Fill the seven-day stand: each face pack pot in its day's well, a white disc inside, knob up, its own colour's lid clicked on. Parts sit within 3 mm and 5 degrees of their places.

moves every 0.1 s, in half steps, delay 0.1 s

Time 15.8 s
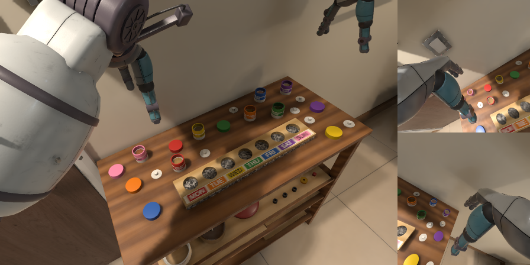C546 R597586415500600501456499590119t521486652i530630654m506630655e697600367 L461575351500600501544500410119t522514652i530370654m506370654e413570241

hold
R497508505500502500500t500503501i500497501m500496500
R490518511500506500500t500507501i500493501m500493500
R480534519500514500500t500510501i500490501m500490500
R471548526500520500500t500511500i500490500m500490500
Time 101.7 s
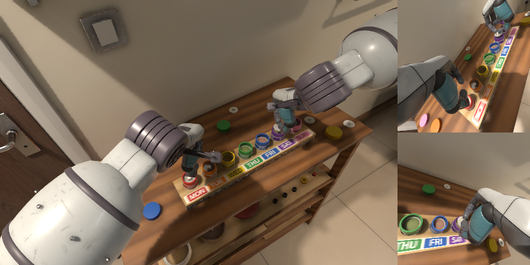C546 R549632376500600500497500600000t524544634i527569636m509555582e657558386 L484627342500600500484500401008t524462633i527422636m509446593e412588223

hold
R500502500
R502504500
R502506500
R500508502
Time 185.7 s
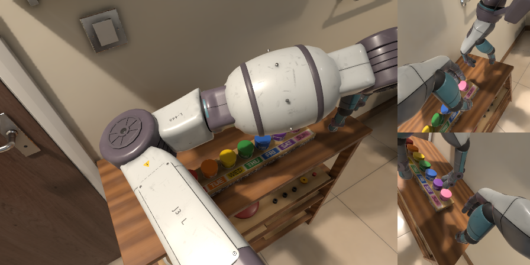C546 R597625389500600501416499555062t521516653i530599655m505599654e727577338 L573612363499600500502500400063t522484653i530400654m506401654e462584322

hold
hold
hold
hold
hold
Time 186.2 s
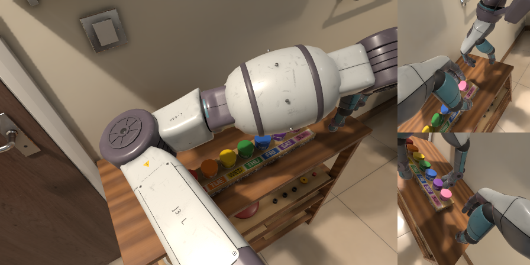C546 R597625389500600501416499555062t521516653i530599655m505599654e727577338 L573612363499600500502500400063t522484653i530400654m506401654e462584322

done
